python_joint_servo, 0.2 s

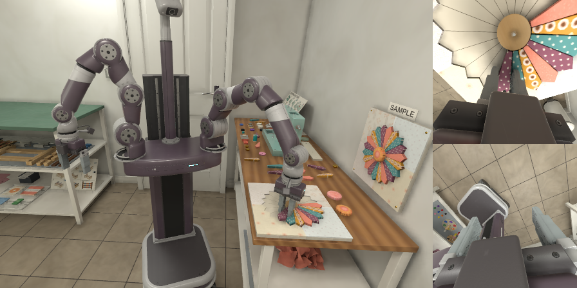R joints 81 -11 20 138 0 32 -48, 93 -393 128, 0 0 -100, -56 -83 0, 94. L joints 23 29 27 86 0 38 102, 447 356 37, 0 0 -100, 82 57 0, 24. Torso joints 611. Base. Camera 1017 -108 576, -88 29 -38, 30 95 3
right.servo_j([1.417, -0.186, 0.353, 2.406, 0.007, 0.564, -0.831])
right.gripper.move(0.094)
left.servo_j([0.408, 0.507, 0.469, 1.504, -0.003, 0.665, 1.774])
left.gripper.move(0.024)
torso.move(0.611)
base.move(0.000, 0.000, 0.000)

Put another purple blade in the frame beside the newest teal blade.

left.servo_j([0.402, 0.509, 0.467, 1.501, -0.018, 0.668, 1.791])
left.gripper.move(0.040)
